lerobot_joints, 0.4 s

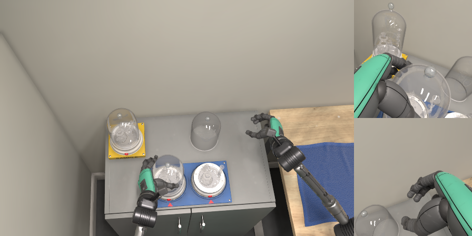R joints 32 33 -23 115 15 -77 93, 587 -176 268, 50 50 -71, 71 -71 0, 36, tips 15 21 124, 24 72 126, 6 72 125, -10 40 66, -22 39 60. L joints 11 37 -17 116 29 -48 74, 536 150 172, 33 -68 -65, -91 -41 -3, 96, tips 15 20 119, 21 -106 124, 4 -104 126, -13 -100 122, -28 -100 105. Torso joints 319. Camera 136 219 1406, 43 -12 -90, -25 -97 1
{"right_j1.pos": 32.3, "right_j2.pos": 33.1, "right_j3.pos": -23.3, "right_j4.pos": 114.7, "right_j5.pos": 15.1, "right_j6.pos": -77.2, "right_j7.pos": 93.4, "right_grip.pos": 37, "right_thumb_x.pos": 14.6, "right_thumb_y.pos": 21.4, "right_thumb_z.pos": 124.3, "right_index_x.pos": 23.7, "right_index_y.pos": 72.1, "right_index_z.pos": 125.7, "right_middle_x.pos": 6.0, "right_middle_y.pos": 72.4, "right_middle_z.pos": 125.3, "right_ring_x.pos": -10.0, "right_ring_y.pos": 40.0, "right_ring_z.pos": 66.0, "right_little_x.pos": -21.6, "right_little_y.pos": 38.8, "right_little_z.pos": 59.8, "left_j1.pos": 10.8, "left_j2.pos": 37.3, "left_j3.pos": -17.1, "left_j4.pos": 115.6, "left_j5.pos": 28.7, "left_j6.pos": -48.3, "left_j7.pos": 73.9, "left_grip.pos": 100, "left_thumb_x.pos": 15.4, "left_thumb_y.pos": 20.0, "left_thumb_z.pos": 119.4, "left_index_x.pos": 21.0, "left_index_y.pos": -106.0, "left_index_z.pos": 124.0, "left_middle_x.pos": 4.0, "left_middle_y.pos": -103.6, "left_middle_z.pos": 125.6, "left_ring_x.pos": -12.7, "left_ring_y.pos": -100.0, "left_ring_z.pos": 121.9, "left_little_x.pos": -28.1, "left_little_y.pos": -99.5, "left_little_z.pos": 104.9, "t1.pos": 318.9}

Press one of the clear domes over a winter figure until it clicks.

{"right_j1.pos": 32.6, "right_j2.pos": 32.9, "right_j3.pos": -23.5, "right_j4.pos": 114.1, "right_j5.pos": 15.1, "right_j6.pos": -77.1, "right_j7.pos": 93.2, "right_grip.pos": 37, "right_thumb_x.pos": 14.8, "right_thumb_y.pos": 21.5, "right_thumb_z.pos": 124.4, "right_index_x.pos": 23.7, "right_index_y.pos": 72.9, "right_index_z.pos": 125.7, "right_middle_x.pos": 6.0, "right_middle_y.pos": 71.6, "right_middle_z.pos": 125.4, "right_ring_x.pos": -10.0, "right_ring_y.pos": 40.0, "right_ring_z.pos": 65.9, "right_little_x.pos": -21.4, "right_little_y.pos": 38.8, "right_little_z.pos": 59.8, "left_j1.pos": 9.1, "left_j2.pos": 36.8, "left_j3.pos": -17.6, "left_j4.pos": 113.4, "left_j5.pos": 28.1, "left_j6.pos": -44.9, "left_j7.pos": 72.8, "left_grip.pos": 99, "left_thumb_x.pos": 13.0, "left_thumb_y.pos": 1.9, "left_thumb_z.pos": 123.5, "left_index_x.pos": 18.9, "left_index_y.pos": -89.1, "left_index_z.pos": 128.1, "left_middle_x.pos": 4.4, "left_middle_y.pos": -96.9, "left_middle_z.pos": 126.3, "left_ring_x.pos": -12.4, "left_ring_y.pos": -97.7, "left_ring_z.pos": 122.1, "left_little_x.pos": -27.3, "left_little_y.pos": -99.7, "left_little_z.pos": 104.7, "t1.pos": 318.7}
